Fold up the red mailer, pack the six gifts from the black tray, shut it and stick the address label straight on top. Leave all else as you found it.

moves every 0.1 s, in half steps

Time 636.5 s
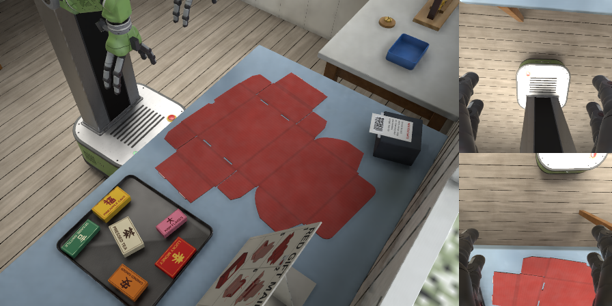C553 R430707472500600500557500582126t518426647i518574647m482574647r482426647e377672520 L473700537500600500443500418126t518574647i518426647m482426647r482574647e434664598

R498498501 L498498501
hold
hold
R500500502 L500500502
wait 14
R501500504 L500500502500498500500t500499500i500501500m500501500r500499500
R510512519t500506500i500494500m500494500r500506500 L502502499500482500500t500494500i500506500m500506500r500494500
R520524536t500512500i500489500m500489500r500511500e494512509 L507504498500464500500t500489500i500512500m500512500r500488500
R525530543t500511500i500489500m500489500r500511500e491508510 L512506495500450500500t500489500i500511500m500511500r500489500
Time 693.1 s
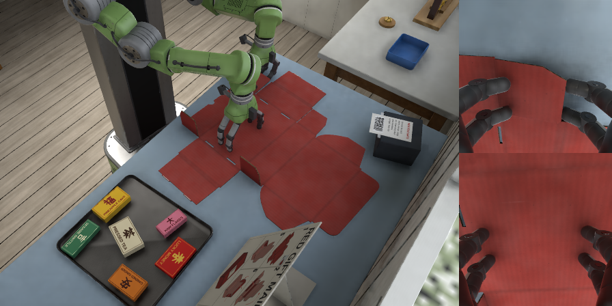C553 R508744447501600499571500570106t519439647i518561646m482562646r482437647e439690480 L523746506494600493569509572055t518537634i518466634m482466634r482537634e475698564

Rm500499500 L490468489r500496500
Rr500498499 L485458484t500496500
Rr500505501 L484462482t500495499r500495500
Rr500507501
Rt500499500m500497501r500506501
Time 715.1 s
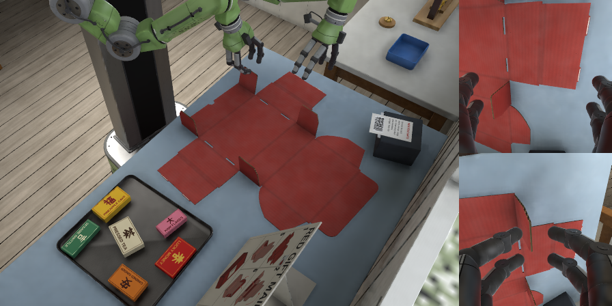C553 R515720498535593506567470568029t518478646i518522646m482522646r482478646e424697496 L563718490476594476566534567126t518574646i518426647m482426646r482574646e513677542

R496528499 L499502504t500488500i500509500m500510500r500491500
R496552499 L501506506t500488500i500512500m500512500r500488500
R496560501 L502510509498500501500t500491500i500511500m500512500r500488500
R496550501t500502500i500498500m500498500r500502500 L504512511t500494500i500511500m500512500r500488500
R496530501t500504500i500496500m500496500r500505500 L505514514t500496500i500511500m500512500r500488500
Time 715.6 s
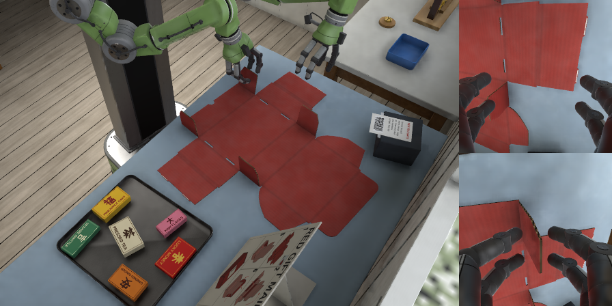C553 R515731498535594506567471568028t518478646i518522646m482522646r482478646e421700496 L564720492475593475566536567100t518558647i518442647m482443647r482558647e513678543

Rt500504500i500496500m500496500 L505512514t500496500i500511500m500512500r500488500
Rt500504500i500496500m500496500r500505500 L505514514498500501500t500494500i500511500m500512500r500488500
Rt500504500i500496500m500496500r500505500 L506516516t500492500i500510500m500505500r500495500
Rt500504500i500496500m500496500r500505500 L506516516498500501500t500491500i500505500m500505500r500495500
Rt500504500i500496500m500496500r500505500 L507516514t500491500i500503500
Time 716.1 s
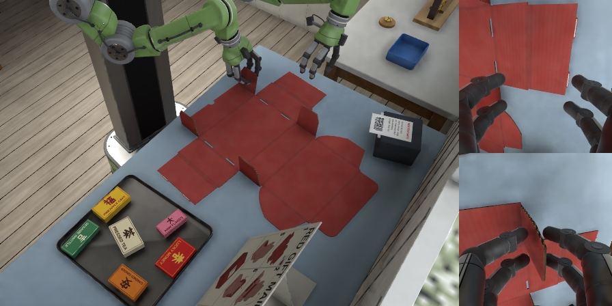C553 R515733498535593506567470568015t518485646i518516646m482516646r482485647e420700496 L566724495474593473565537566074t518548647i518457647m482457647r482544647e514680545

Rt500504500i500496500m500495500r500505500 L505516514498500501500t500501500i500504500m500504500r500496500
Rt500504500i500496500m500495500r500505500 L505514514t500497500i500512499m500511499r500489499
Rt500504500i500496500m500495500r500505500 L503512513500498502500i500501500m500500501r500499500
Rt500504500i500495500m500495500r500505500 L504510511500500502500t500496500i500497500m500497500
Rt500499500i500495500m500500499r500505500 L504508509498500501500t500498500
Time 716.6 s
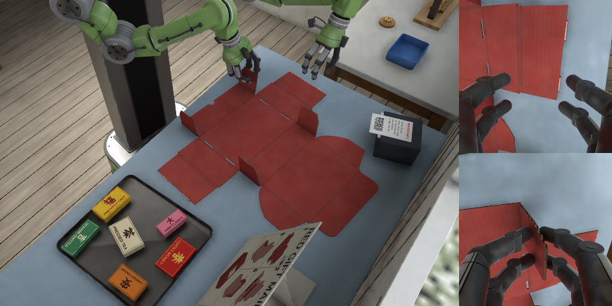C553 R515733498535593506567470568004t518490647i518510646m482511647r482492647e420700496 L568728498472592472564539566064t518542647i518462647m482461647r482539647e515681547

R498498500i500495500m500500499 L502508509
R498488500t500502499i500499499m500496499r500502499 L502508509
R498478500t500508497i500492496m500489496r500509495 L501506506r500501500
R498472500t500512495i500485492m500482492r500517491
R498472500t500514494i500481490m500479490r500521489 L498500501
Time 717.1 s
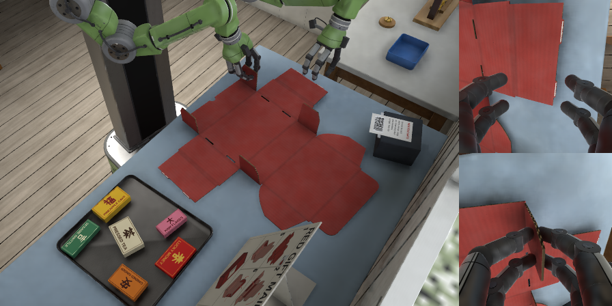C553 R515730498535594506567470568000t518492646i518507646m482509646r482494647e421699496 L569730500472592471564540565066t518542647i518460647m482459646r482541647e516682547

R498470500t500512495m500481491r500521489
R498472501
hold
R498492500
R496498499
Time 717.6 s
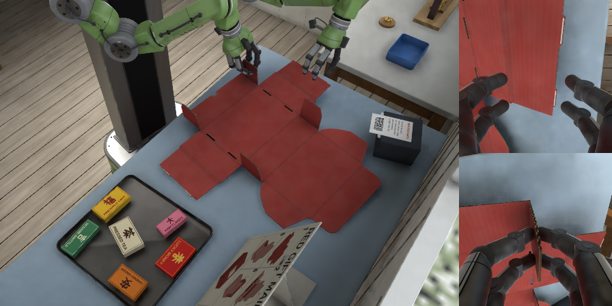C553 R515725498535594506567470568000t518493646i518507646m482508646r482494647e423698496 L569730500472592471564540565066t518542647i518459647m482459646r482541647e516682547

hold
hold
hold
L496514499
L495530497
L493540496500500502500
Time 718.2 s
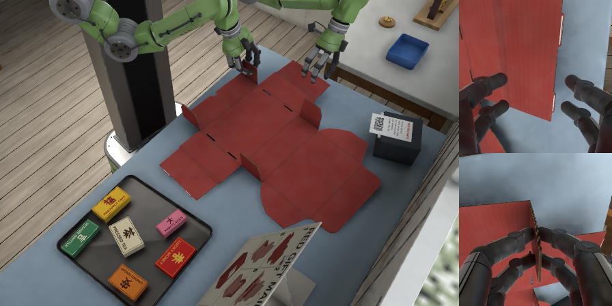C553 R515725498535594506567470568000t518493646i518507646m482508646r482494647e422698496 L569734500472592471564540565066t518542647i518459647m482459646r482541647e516683547

L495536497
L496524499
L495508497
L483498486
L468496470
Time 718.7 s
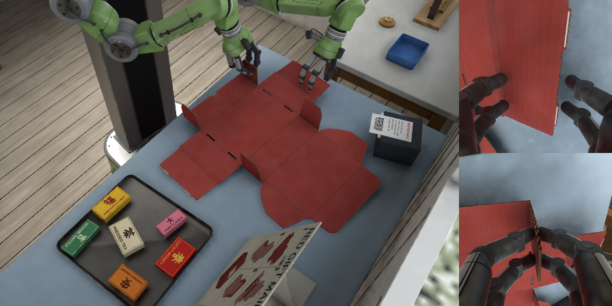C553 R515725498535594506567470568000t518493646i518507646m482508646r482494647e422698496 L567738497471591471564541565066t518542647i518459647m482459646r482541647e515685547

L460498462
R498502500 L462498462
R498518500 L475498475
R498536501 L488496489t500499500
R498546501 L494490490
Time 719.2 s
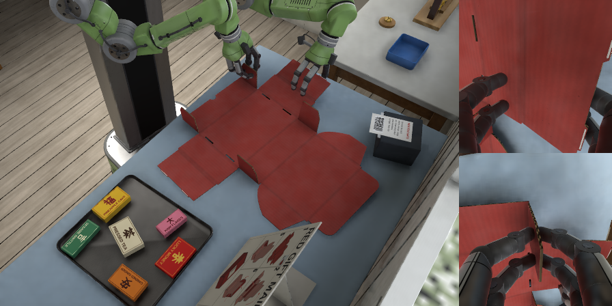C553 R515730498535594506567471568000t518493646i518507646m482508646r482494647e421699496 L560738491471591471564541565066t518542647i518459647m482459646r482541647e511687545

R498544501 L495478486i500502500m500503500r500498500
R498528501 L495462486t500495499i500508499m500508499r500492499
L492450490t500490498i500514498m500514498r500486498
R496510499t500511494r500519490 L489442487t500487498i500518497m500518497r500482497
L483440484t500493500i500510499m500510499r500490499
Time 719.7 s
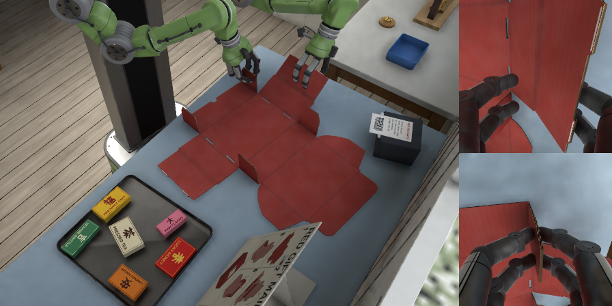C553 R515733498536593506567470568000t518494646i518507646m482508646r482494646e420700496 L559727488472591471564541565039t518530645i518475644m482475644r482527645e511684544

L475434474500500500500t500499500i500501500m500501500r500498500
Ri500482491 L465432465t500501502i500494503m500494503r500504502
L457438457t500500501i500494502r500505502
L451446449i500499501m500499501r500502501
L446458444t500497499i500504499m500504499r500495499
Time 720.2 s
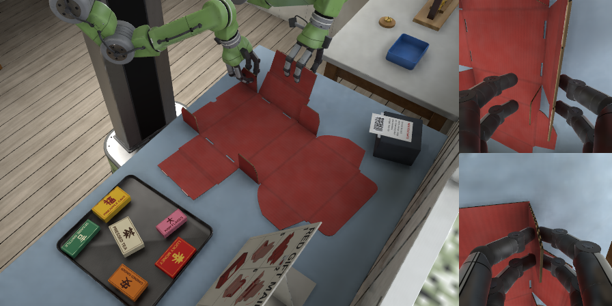C553 R515733498536593506567470568000t518494645i518507646m482508646r482494646e420700496 L549712477472591471564540566043t518531647i518472646m482472646r482531647e508680540

L442468441t500492498i500513497m500512497r500487497
L441482438t500487497i500519495m500518495r500480495
Rt500508496i500486494m500486494r500515493 L442484441t500488497i500517495m500516495r500482494
Rt500503499i500495498m500495498r500505498e500504500 L462452462t500492499i500509498m500509498r500489497e492472482
Rt500499500i500501500m500501500r500499500e500506500 L483418486t500508503i500484505m500485505r500514504e500438490
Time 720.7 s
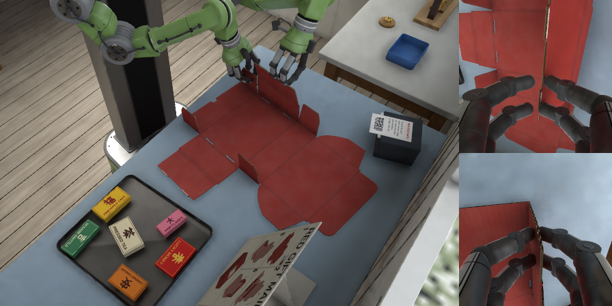C553 R515733498536593506567470568000t518493646i518509646m482509646r482494646e420701496 L536703465472592471564540566010t518517644i518491642m482490642r482512642e504678534

Rt500499500i500501500m500501500r500499500e500506500 L495434497t500511503i500481505m500482505r500521505e501446496
Rt500498500i500501500m500501500r500498500 L492476498r500515503e499478496
Rt500497500i500501500m500501500r500498500 L489500493r500504501e497498497
R498494500t500494500i500505500m500505500r500492500e502500500 L486502490r500499500e494498499
R498470500t500489501i500511500m500511500r500487500 L484504490
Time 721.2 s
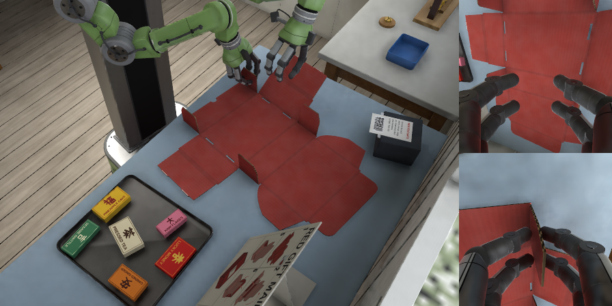C553 R515734498535594506567470568009t518488646i518513646m482513646r482488646e420701496 L534698463471591471564541565039t518528646i518473646m482473646r482528647e504671533

R496442499t500490501m500509500 L483504492
R482422489496500499500 L485504492
R463424475492500498500t500503500i500496500m500497500r500503500 L485506492
R439446454488502497500t500505500i500495500r500504500 L487504493
R418472437486504497500t500505500i500495500m500496500r500504500 L487502493
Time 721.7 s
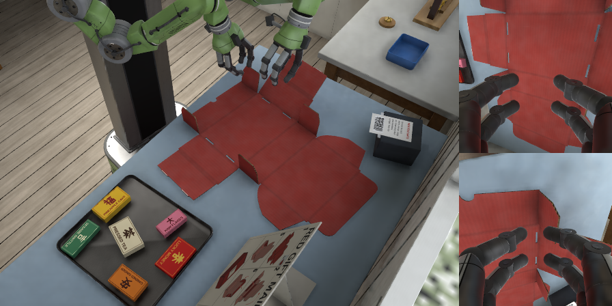C553 R506718491537593501567473569016t518484647i518516647m482517646r482483646e418699495 L531700461471591471564541565039t518528646i518473646m482473646r482528647e502672533

R404490428486504497500t500505500i500495500m500496500r500504500 L487502493
R400496427485504494500t500505500i500495500m500496500r500504500 L485506492500500498500
R402496427483504494500t500505500i500495500m500496500r500504500 L476520490505500495500
R404496428482504496500t500505500i500495500m500496500r500504500 L462540487511500490500
R405496426482504498500t500505500i500495500m500496500r500504500 L443562480514500485500
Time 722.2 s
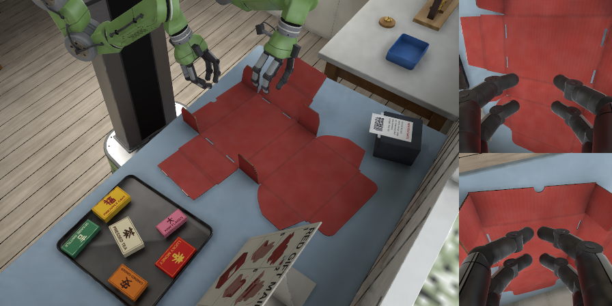C553 R482716473542590488568478570002t518492647i518509647m482511646r482489646e395700499 L525706458476594476566534567039t518528646i518473646m482473646r482528647e499675531

R404500428482504496500t500505500i500495500m500496500r500504500e416476552 L432578473517500481500
R408512431484504496500i500495500m500496500r500504500 L430590473519500482500
R416530439484504496500m500495500r500504500 L438598477519500480500
R446550460486504497500i500497499m500498500r500502500 L457598483519500480500
R475556484488502497500t500506498i500492497m500495498r500505498 L476592490519500482500
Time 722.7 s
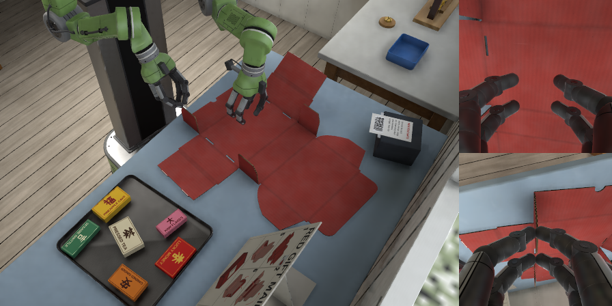C553 R463723458544586476569484571000t518494647i518507648m482507647r482493647e378695514 L511730452492599493570511571039t518528646i518473646m482473646r482528647e489683528

R493540496 L491576496516500485500
R498516501 L496558499512500486500
L500532502
L499510504501500496500
Rt500504498i500493497
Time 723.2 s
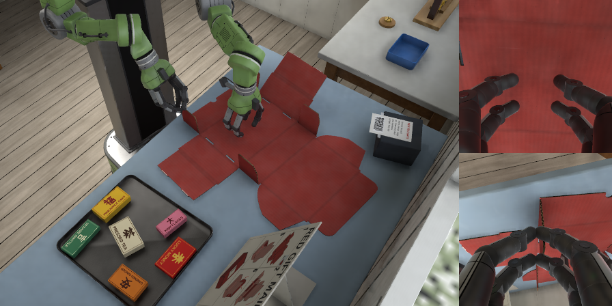C553 R463727458544586475569486571000t518495647i518507648m482506646r482493646e375695517 L510740452500600500570500571039t518528646i518473646m482473646r482528647e487685525

R500500502
Rt500503498
hold
L501500502
Rt500504498i500494497 L501500502
R500500502
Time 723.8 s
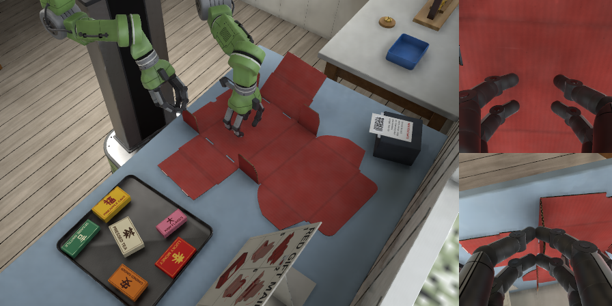C553 R463727457544586474569486571000t518494647i518506647m482506646r482493646e375695517 L510740452500600500570500571039t518528646i518473646m482473646r482528647e487685526

hold
Rt500503498
hold
R503500503500502500500i500495497 L501506504
R506504508500504500500 L502518509500502500500
R508508510500504500500i500495498 L502530511500504500500
R507510512500504500500i500495498 L502532511500504500500
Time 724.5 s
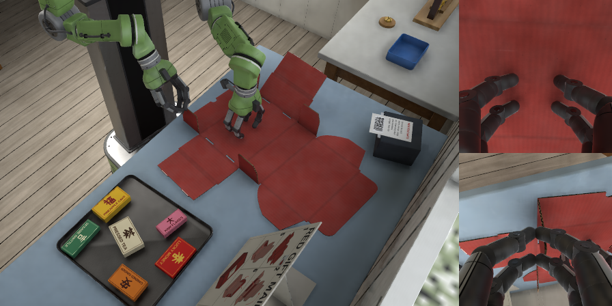C553 R464728458544586474570486570000t518494646i518506646m482506646r482493646e374695515 L511744453500600500571500570039t518528646i518473646m482473646r482528647e487687526

R508504508 L502526511500504500500
R510498500t500503498i500495498
R513492491 Lt500501501i500500501
R516486485 Lm500500501r500501501
R522478478 Lt500499500i500503500m500503500r500497500
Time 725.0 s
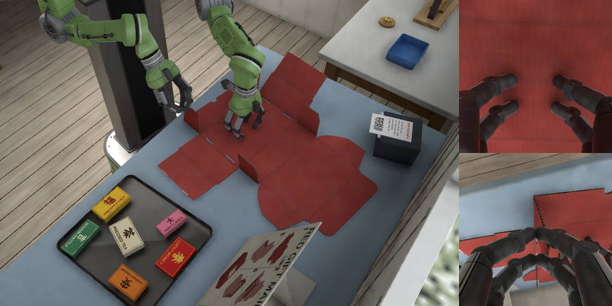C553 R466727458544586473571485569000t518494646i518506647m482506646r482493646e376696513 L511744453500600499572500570039t518527646i518472646m482472646r482527646e487687527

R530470470t500503499i500496498 Lt500495499i500508498m500509498r500492498
R536468463m500497498 Lt500494499i500510498m500511498r500490498
R540474462 Lm500509499r500492499
R538482462 Lt500497500i500503500m500503500r500498500
R538490460 Lt500500501i500499501m500499501r500503501
